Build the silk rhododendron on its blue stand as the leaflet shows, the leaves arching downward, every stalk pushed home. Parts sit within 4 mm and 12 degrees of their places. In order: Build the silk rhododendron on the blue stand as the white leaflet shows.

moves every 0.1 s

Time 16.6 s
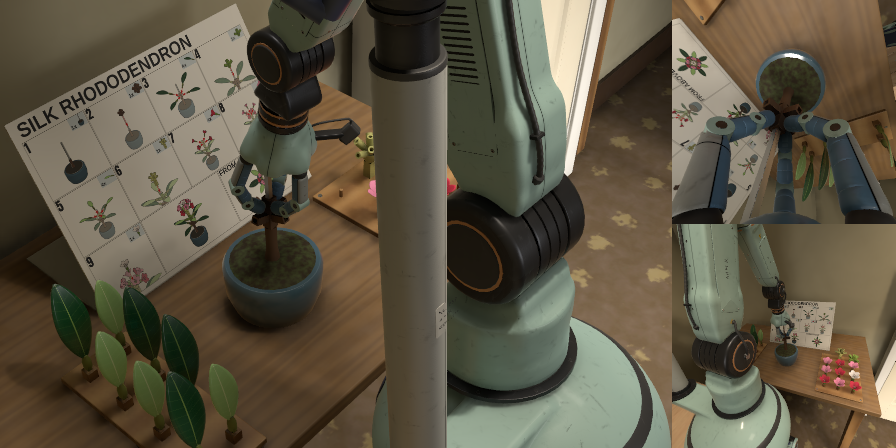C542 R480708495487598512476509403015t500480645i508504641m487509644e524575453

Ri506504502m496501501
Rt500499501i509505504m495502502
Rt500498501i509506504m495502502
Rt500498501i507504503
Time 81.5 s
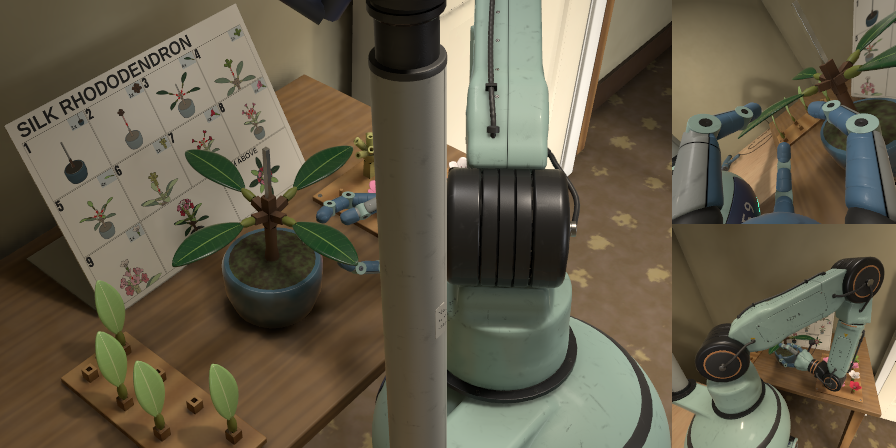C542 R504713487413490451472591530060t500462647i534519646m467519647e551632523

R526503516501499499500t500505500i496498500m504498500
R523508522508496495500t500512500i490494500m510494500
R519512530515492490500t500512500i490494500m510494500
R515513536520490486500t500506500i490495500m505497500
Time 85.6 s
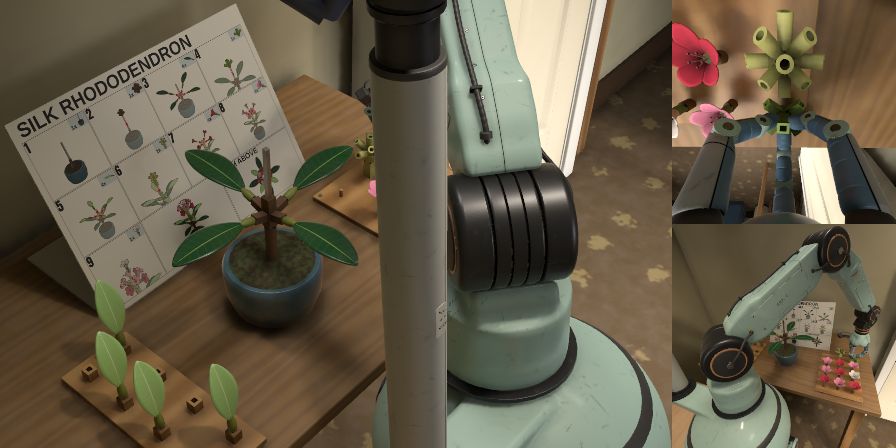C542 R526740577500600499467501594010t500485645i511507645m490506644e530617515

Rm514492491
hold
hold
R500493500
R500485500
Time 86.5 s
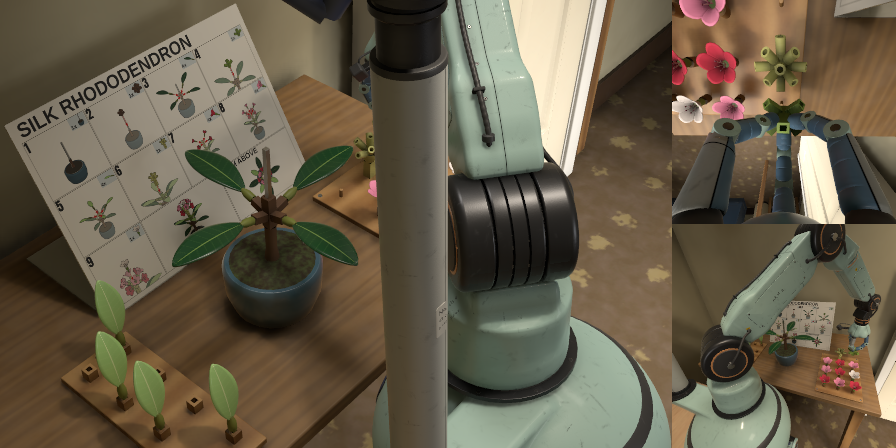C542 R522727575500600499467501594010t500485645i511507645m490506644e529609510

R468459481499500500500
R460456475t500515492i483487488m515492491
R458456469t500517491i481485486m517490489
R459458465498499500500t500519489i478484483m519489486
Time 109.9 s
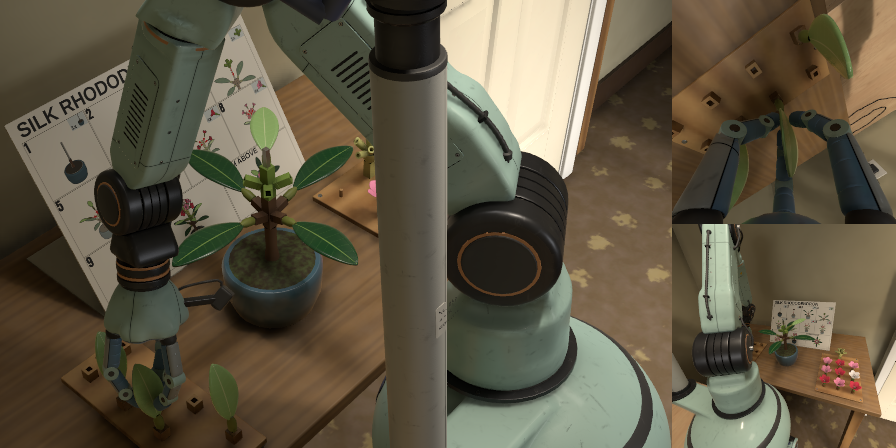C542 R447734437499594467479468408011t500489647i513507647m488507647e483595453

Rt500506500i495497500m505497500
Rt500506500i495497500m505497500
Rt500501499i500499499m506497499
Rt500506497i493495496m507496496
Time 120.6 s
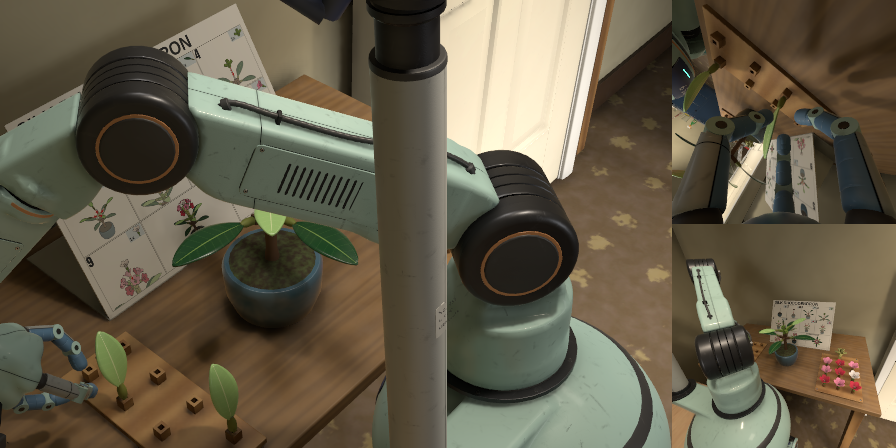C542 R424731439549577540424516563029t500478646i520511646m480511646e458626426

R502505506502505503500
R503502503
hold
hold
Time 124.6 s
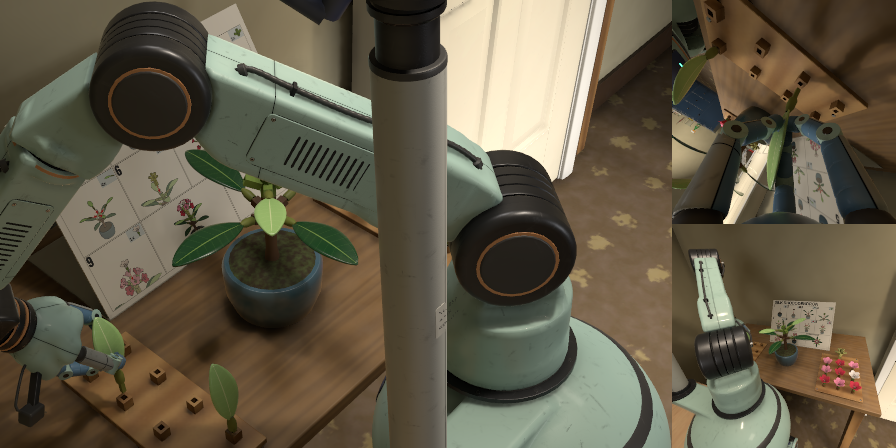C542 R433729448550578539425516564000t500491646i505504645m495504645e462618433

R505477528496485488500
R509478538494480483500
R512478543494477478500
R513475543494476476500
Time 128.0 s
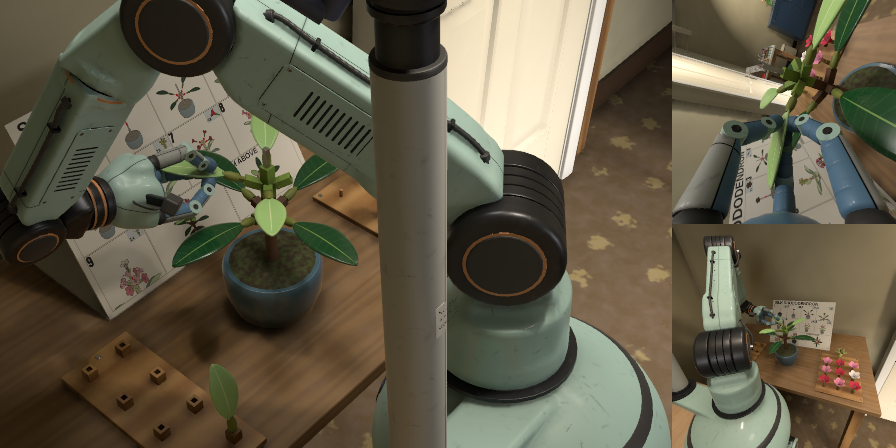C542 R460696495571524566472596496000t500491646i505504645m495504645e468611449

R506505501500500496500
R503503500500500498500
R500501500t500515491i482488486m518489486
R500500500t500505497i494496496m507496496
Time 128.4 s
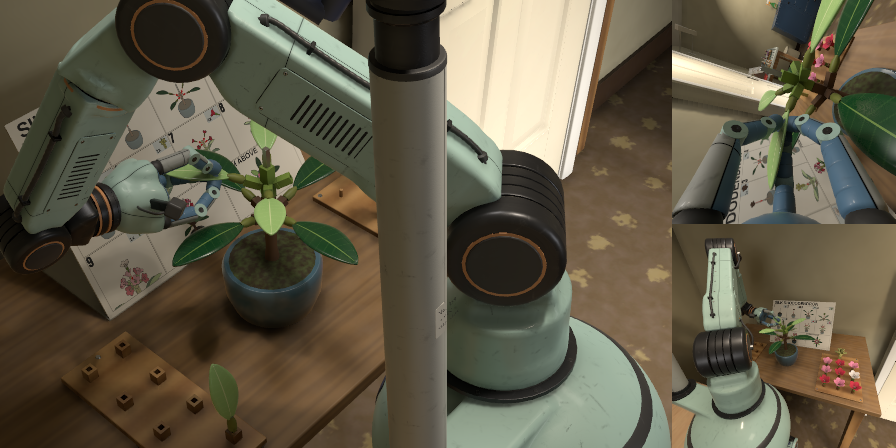C542 R461697495572522566475597496000t500491646i505504645m495504645e467612449

Rt500499500i501501500m499501500
Rt500497500i503502500m498501500
Rt500496500i504502500m496502500
Rt500488500i511505500m489505500
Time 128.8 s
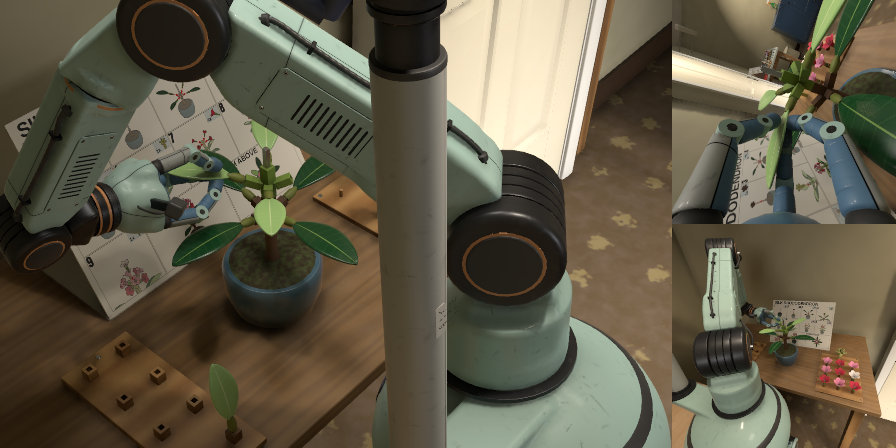C542 R461697495572522566475597496006t500487646i508506645m492506646e467612449

Ri511505501m489505501
Rt500494500
hold
Rt500500501
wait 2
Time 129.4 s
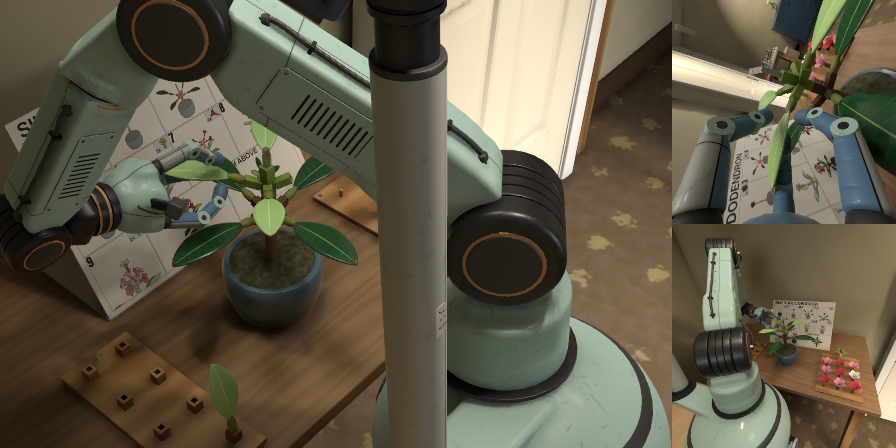C542 R461697495572522566474597496028t500477647i519511646m481511646e467612449

hold
R498501494
R495502487
R493501480
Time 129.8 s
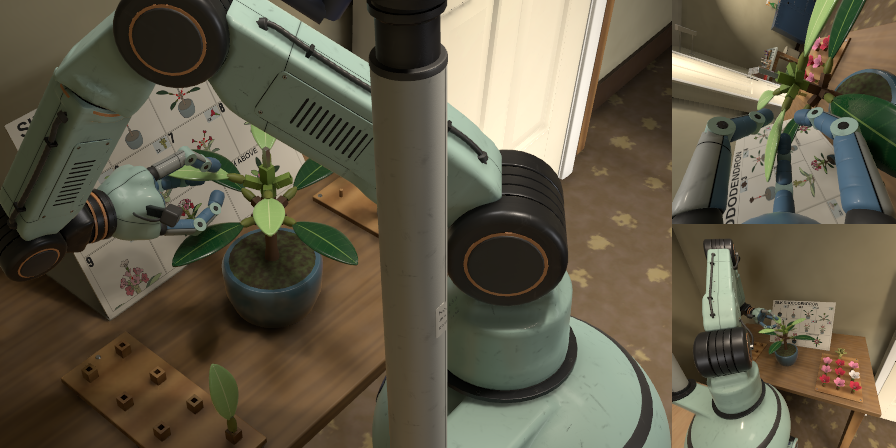C542 R460697492572522566474597496028t500477647i519511646m481511646e466613448

R492500476
R493498474m499500500
R494497472501501503500i501500500m499501500
R494502465504503510500
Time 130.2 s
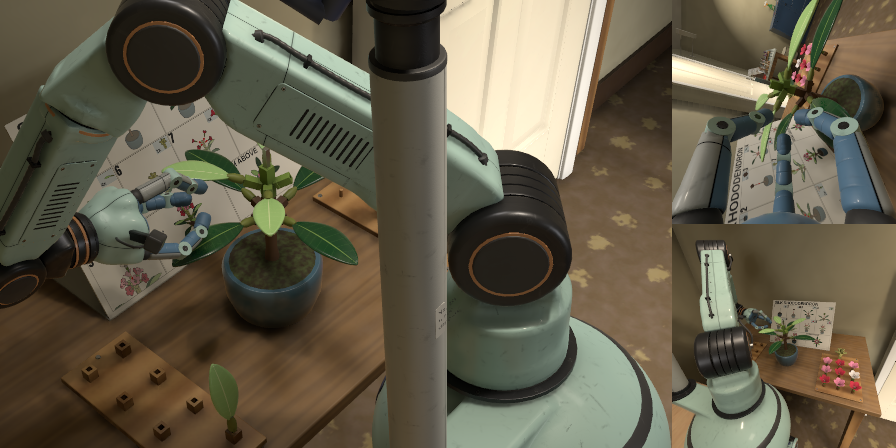C542 R457697479571523566471596498029t500477647i519511646m481511647e465613441

R495509458507505518500
R499515454509508523500
R503520454511511526500
R506524456513513525500
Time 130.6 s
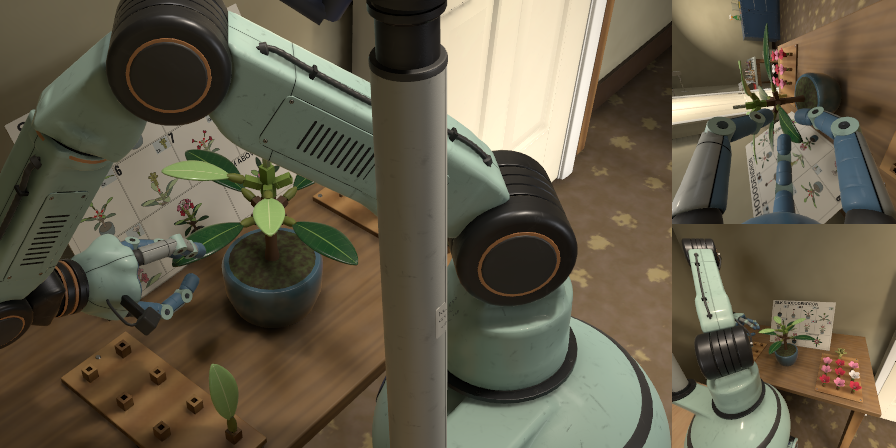C542 R457704459568538562441579517029t500477647i520511646m480512647e466611432

R507526457513515524500
R505526458513516523500
R502526458514517523500
R499526458513517524500
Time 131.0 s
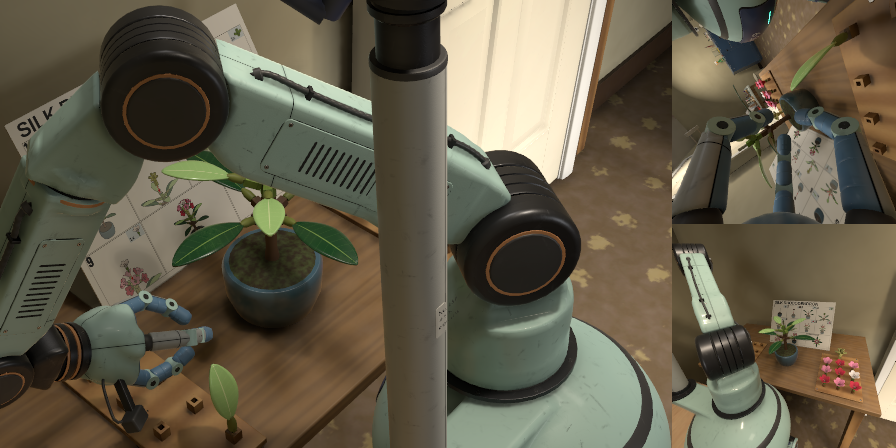C542 R459716441567549556426549546029t500477647i520511646m480512647e465614423

R497525460512516523500
R500523469509513520500
R504520482506509515500
R505514493503505508500
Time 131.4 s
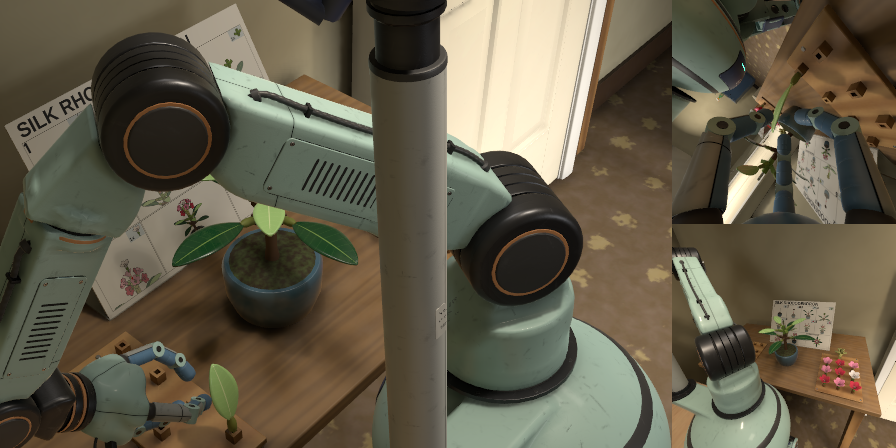C542 R459725429562558553426522563029t500477647i520511646m480512647e465616416

R505508500500502503500
R503504502499501501500
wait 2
R500500500
hold
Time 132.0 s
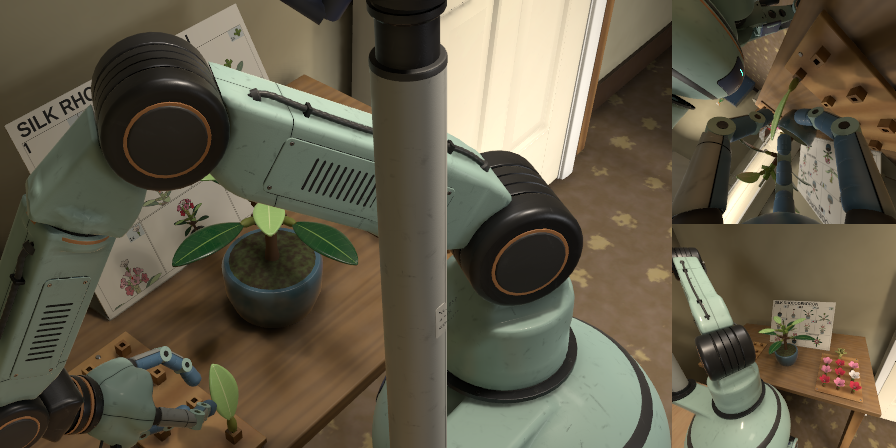C542 R460727429562560552426521564029t500477647i520511646m480512647e465616416

hold
R506505505
R512511509
R514513511500500499500
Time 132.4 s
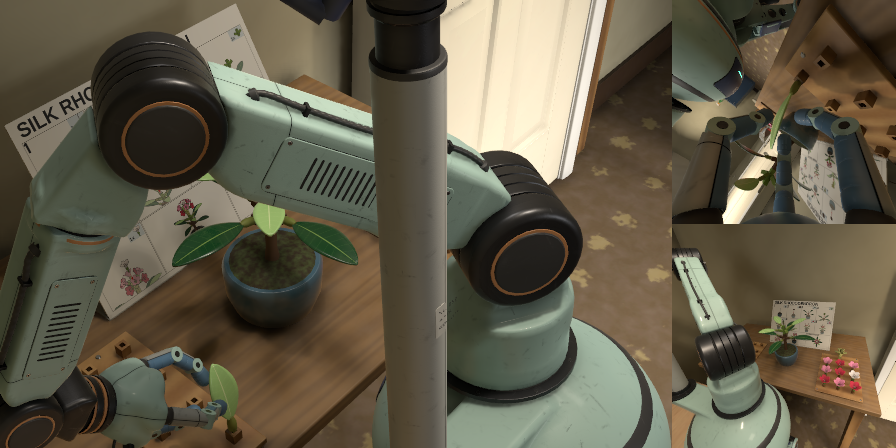C542 R463730432562560551426521564029t500477647i520511646m480512647e465617417

R513512510
R512510508
R509507505
R505504502
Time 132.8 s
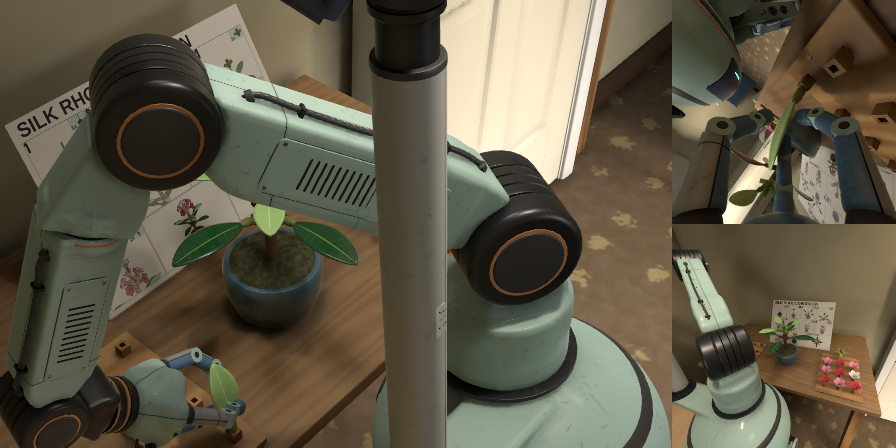C542 R468734435562559551426522564029t500477647i520511646m480512647e464618418

hold
hold
Rt500506499i497498500m504497500
hold
Rt500505500i496498500m504497500
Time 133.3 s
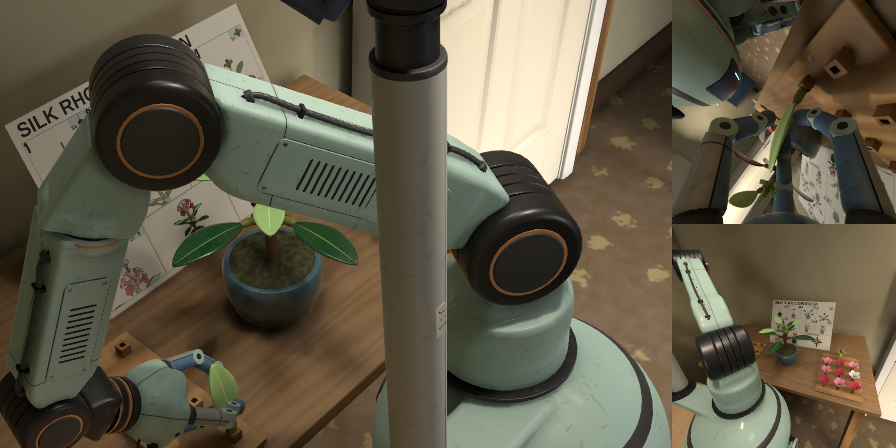C542 R468734435562559551426522564023t500482646i518510646m483510647e464618418

Rt500504500i496498500m504497500
Rt500504500i496498500m504498500
Rt500505500i496498500m505498500
Rt500504500i496498500m505498500
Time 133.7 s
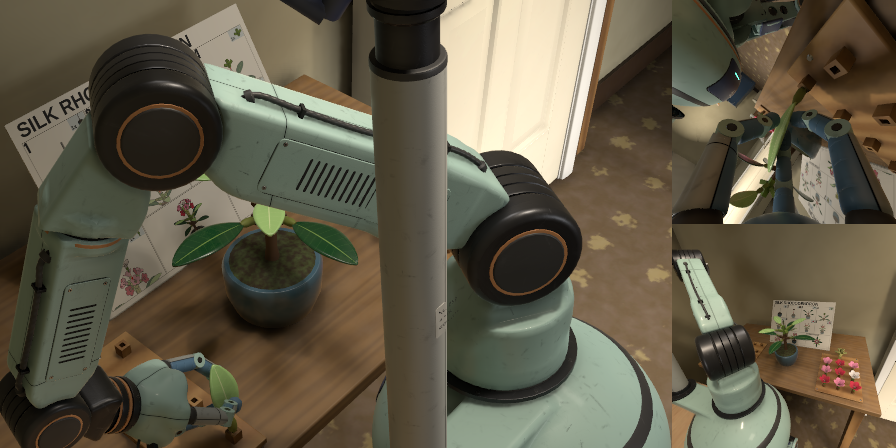C542 R468734435562559551426522564013t500487646i513508646m487507647e464618418

Rt500504500i496498500m505497500
Rt500505500i496498500m505497500
Rt500499500i496497500m501499499
Rt500504497i495496497m506496496
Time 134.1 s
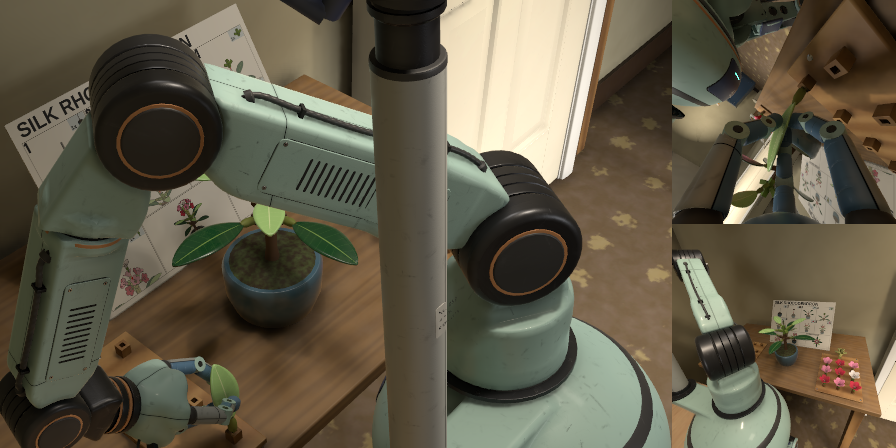C542 R468734435562559551426522564006t500490647i510507647m491506648e464618418

Rt500513492i486491490m516490489
Rt500521487i479487483m523485482
Rt500522486i479486482m523485481
Ri478486482m521485483
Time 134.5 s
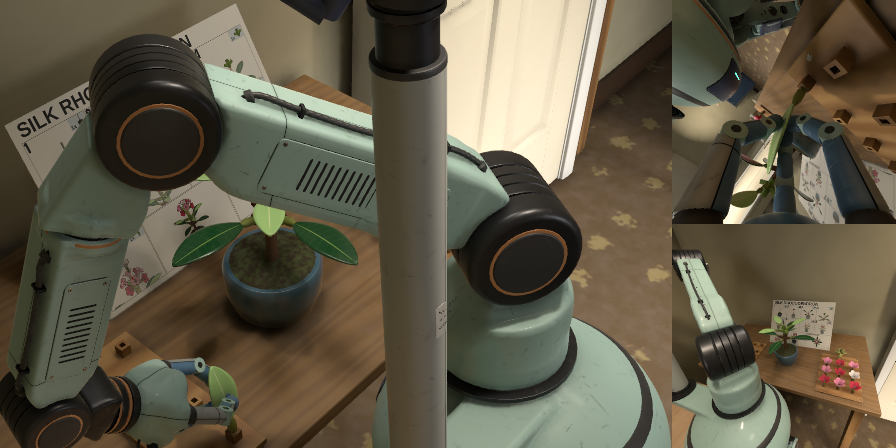C542 R468734435562559551426522564000t500491645i506505644m495505645e464618418

Rt500521487
Rm520484483
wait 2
R500493501
R499486501
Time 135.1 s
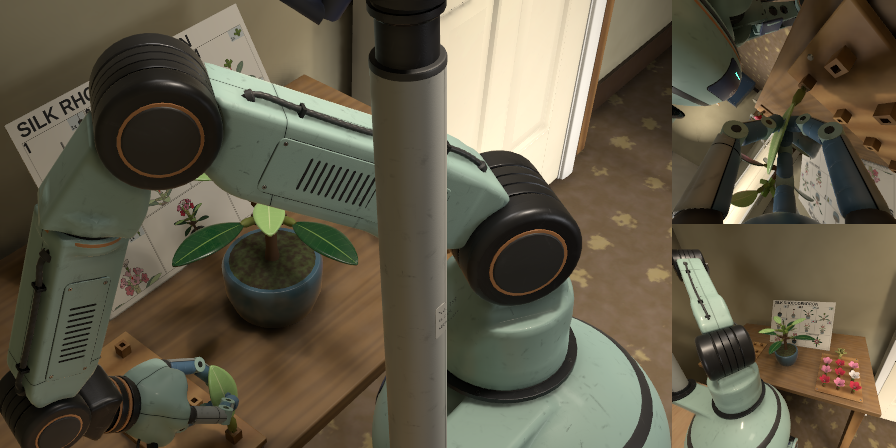C542 R468733435562559551426522564000t500491645i506505644m495505645e464617418

R499481502499501500500
R500477504498504500500
R502468510496511501500m519483483
R504460518494519501500
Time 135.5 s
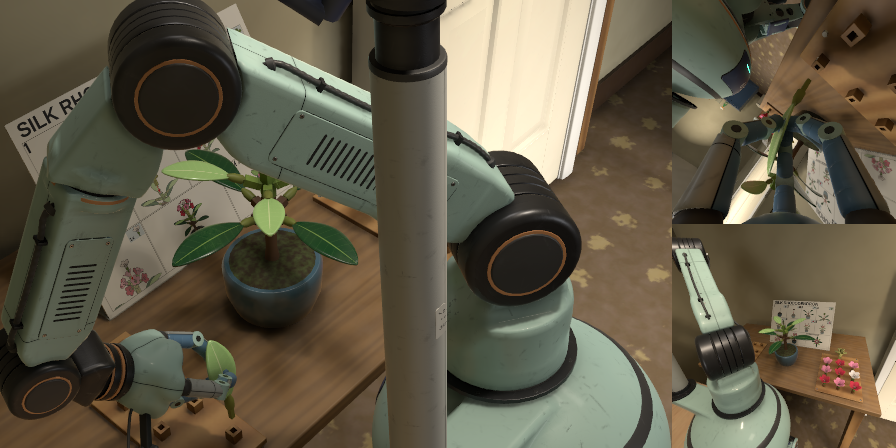C542 R468722437565561545431523569000t500491645i506505644m495505645e469608424

R508456523491524501500
R511455524489527501500
R513457524488527501500
R515460525488527501500
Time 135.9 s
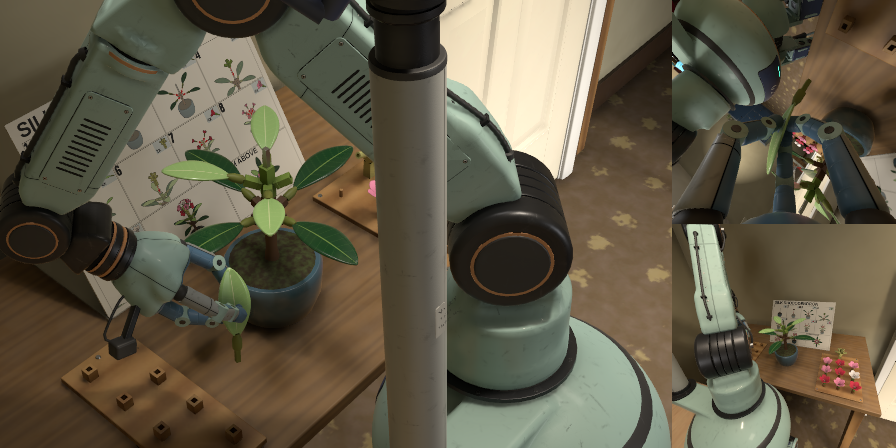C542 R472706445573567512456532584000t500491645i506505644m495504645e482594442

R518464525487526501500
R520468525486524501500
R523474526486523501500t501521487m518482484
R526480526485522501500
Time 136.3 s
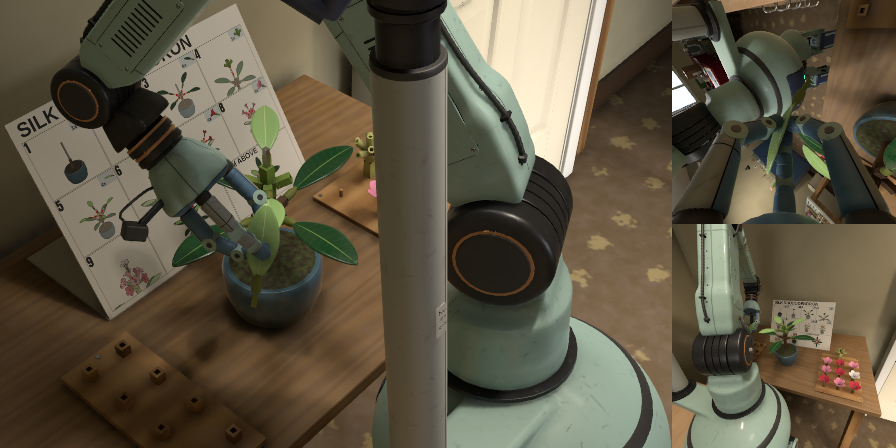C542 R481689456567566466492552585000t500491645i506505644m495504645e497586456

R527486526485521500500
R528491525484521500500
R527497525484522501500
R525500525485522502500
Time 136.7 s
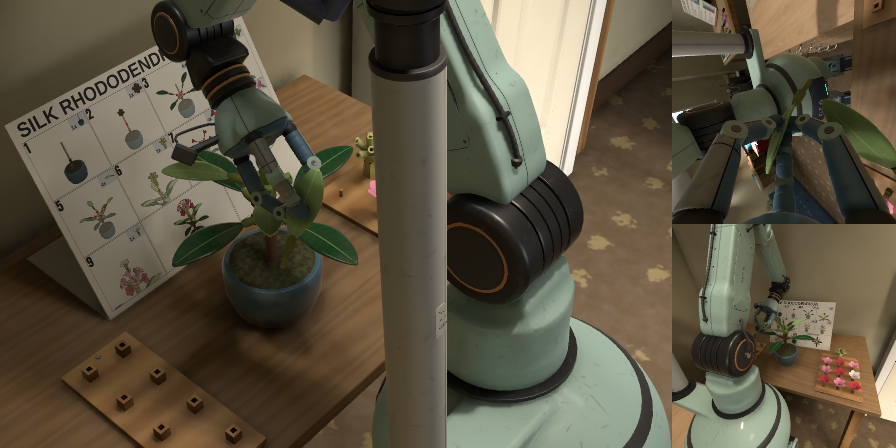C542 R492685466548555432517571569000t500491646i505505644m495504645e506586469

R523502524485523502500
R520504524486524503500t501522487m518482484
R517505526488525505500t501522487
R516505527489526506500t501522486
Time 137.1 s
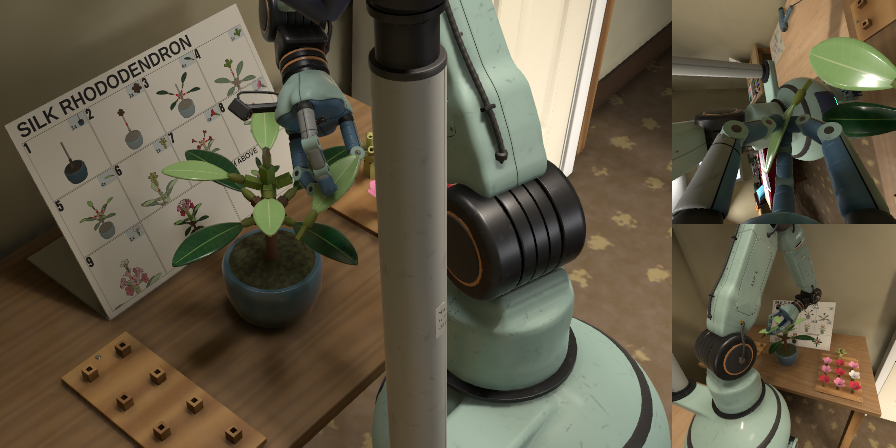C542 R500685476515540409533584542000t500491646i505505644m495504645e514591485

R516506529490527507500
R515506530491527507500t501522486m517481484
R516507532493528508500t501522486
R515508533494527508500t501522486
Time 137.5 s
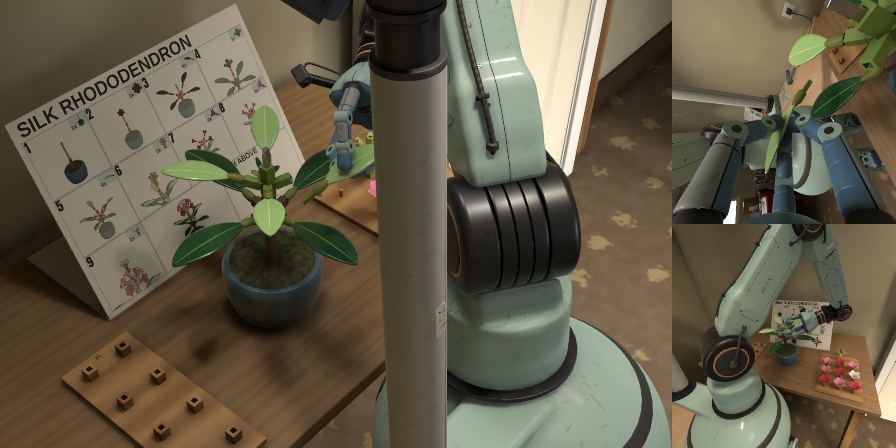C542 R505688490472526408535592515000t500491646i505505644m494504645e528598500

R512509528495523506500t501522486
R506509522497518505500t501522486
R498507512499511503500t501522486
R493505503t502522486
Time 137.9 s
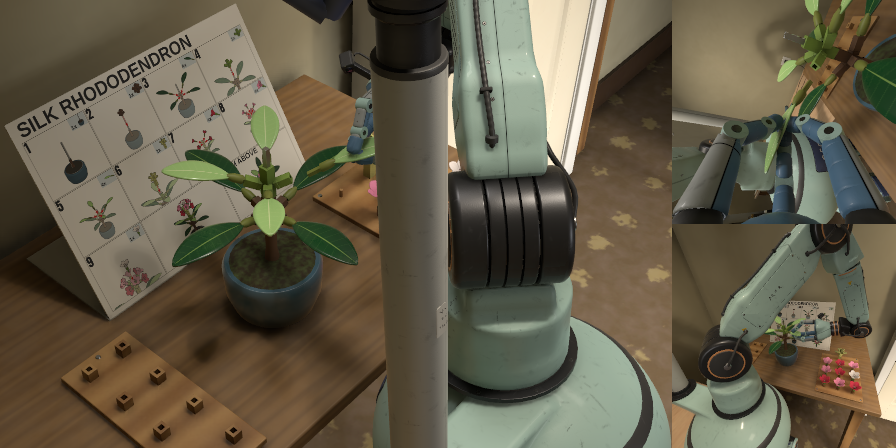C542 R507691500446518418530595501000t500491646i505505644m494504645e537604507

Rt502522485
R498501500t502522485m517481484
R500500500t502522485
Rt502522486
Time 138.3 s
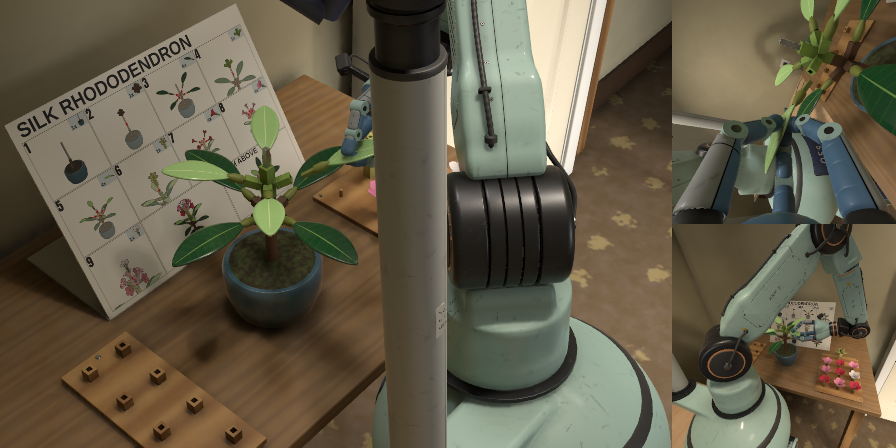C542 R506692500446518418530595501000t500491646i505505644m494504645e537605507

Rt502522486
Rt502522486
Rt502522486m516481485
Rt502522486
Rt502522486
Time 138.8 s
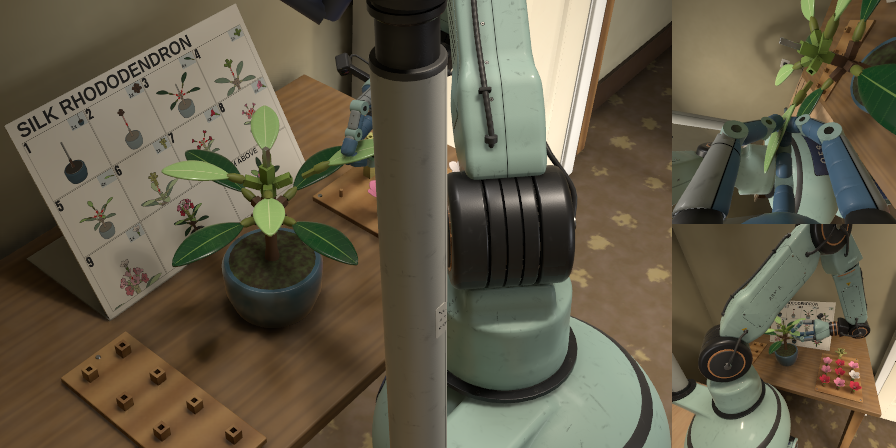C542 R506692500446518418530595501000t500491646i505505644m494504645e537605507

Rt502522486
R499500500500500501500t502523485
R496502499500500504500t502523485
R493504499500501506500t502523485
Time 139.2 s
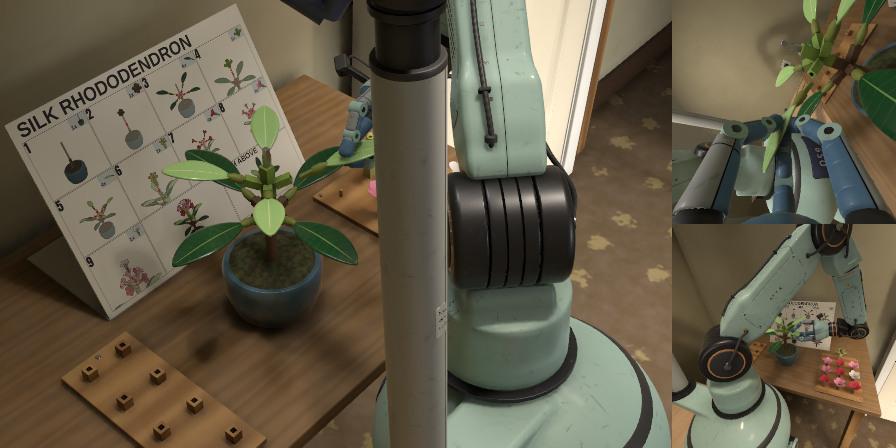C542 R505692499445516418526596501000t500491646i505505644m494504645e536606508

R491504499500501505500t502523485
R492504499t502523485m516481485
R495503499t502523485
R498501500t502523485
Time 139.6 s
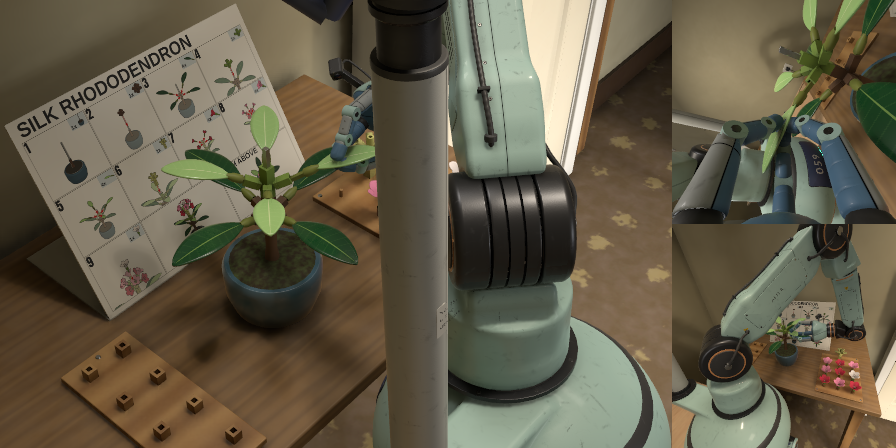C542 R503693499444514418523597501000t500491646i504505644m494503645e535607509

Rt502523485
Rt502523485
Rt502523485
Rt502523485
R498501500500500500500t502523485
Rt502523485
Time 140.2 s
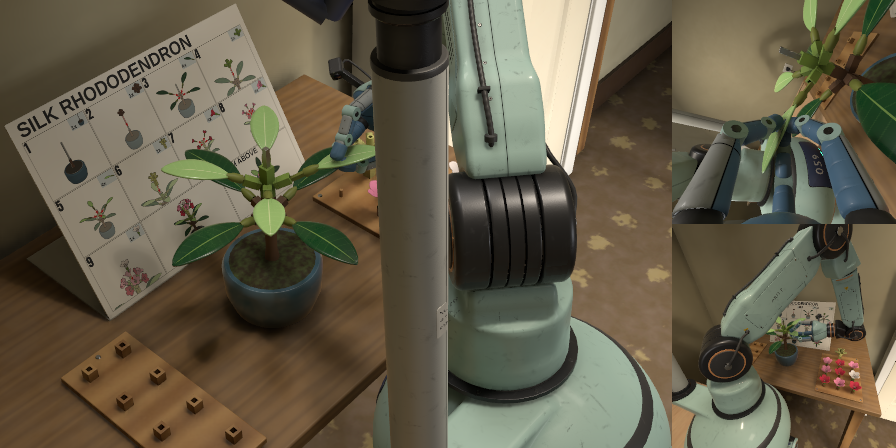C542 R502693499444514418523597501000t500491646i504505644m493503645e535607509

Rt502523485
Rt502523485
R499500500t502523484m516481485
R502499500t502523484
R506497500t502523484
Rt502523484
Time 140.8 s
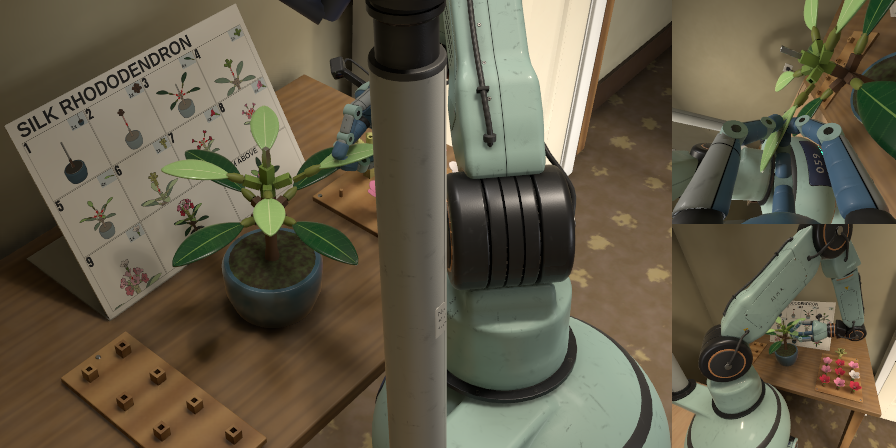C542 R503693499444514418523597501000t500491645i504505644m493503645e536607509

R503499500t502523485
Rt502523485
Rt502523485
Rt502523485
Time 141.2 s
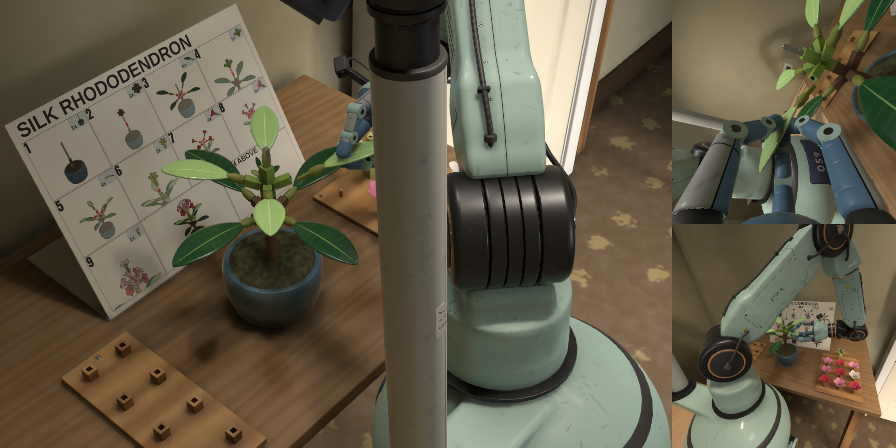C542 R504692499444514418523597501000t500491645i504505644m493503645e536607509

Rt502523485
Rt502523485m516482486
Rt502523485
R500500501500499501500t502523485
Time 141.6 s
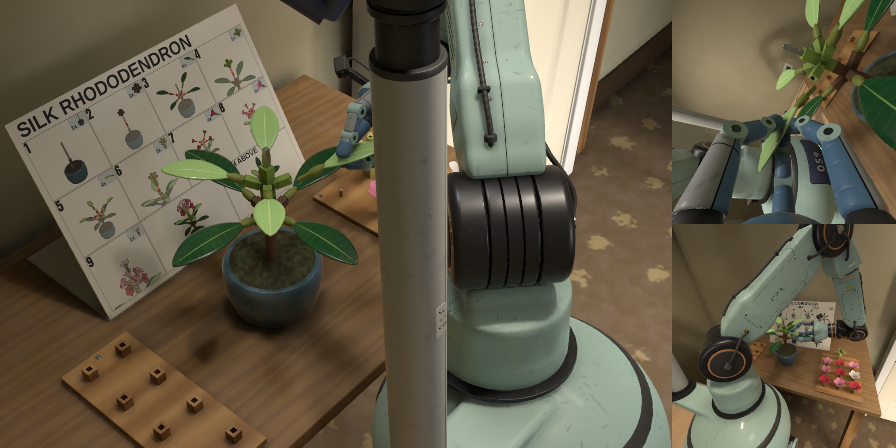C542 R504692499444514418523597501000t500491645i503505643m493503646e536607509

R499501501501499503500t502523484
R498501500503499505500t502523485
R499501500504498506500t502523485i482486484
R499501500504498506500t502523485m517483485
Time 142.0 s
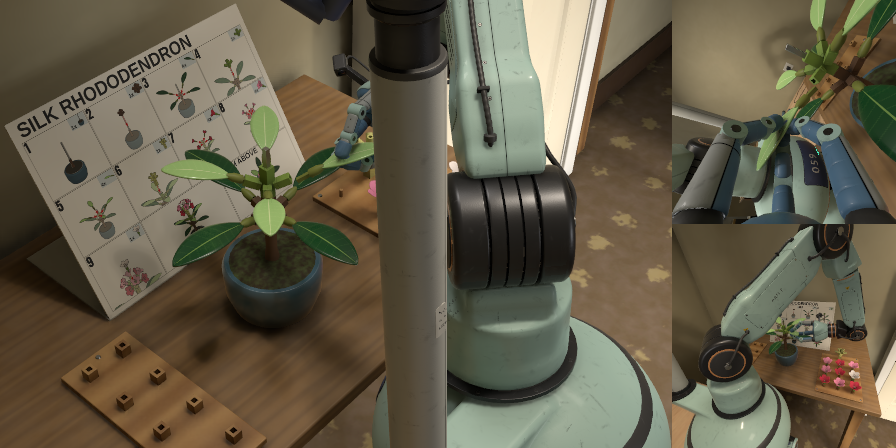C542 R504693499445513418517598505000t500491645i503505643m493502646e536608509

R498502501503498506500t502523485
R498502501503499506500t502523485
R496502500502499504500t502523485
R495502499t502523485
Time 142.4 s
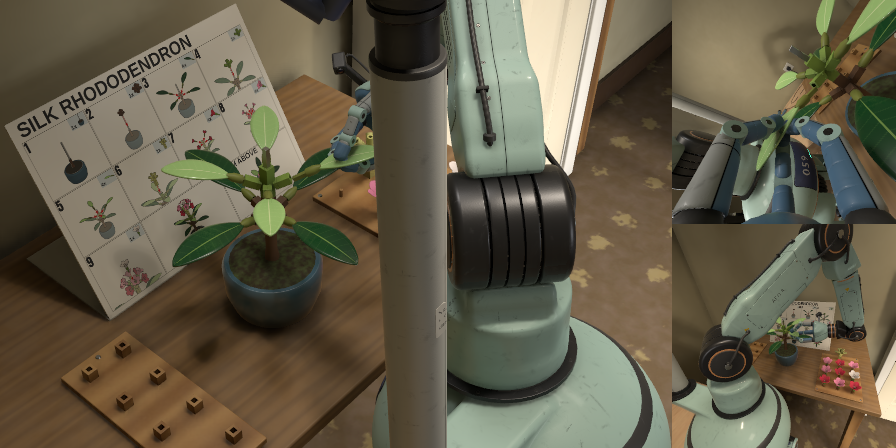C542 R503693499445512417509599509000t500491645i503506643m493503646e535609510

Rt502523485
R497501500t502523484
Rt502523484
Rt502523484m518484485
